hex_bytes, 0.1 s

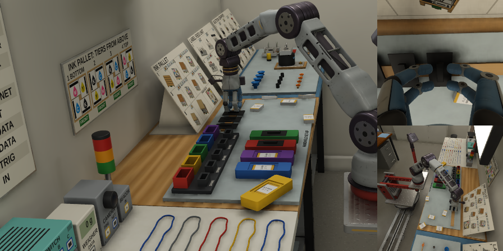R 106 673 2045, 0 100 0, 26 0 97, 24, tips 18 -20 131, 18 20 131, -18 20 131, -18 -20 130. Base. Camera 1506, -4 33 94, 99 11 0

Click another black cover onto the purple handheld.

801801820800800800CFC800800800800800800800800800800800800800800800
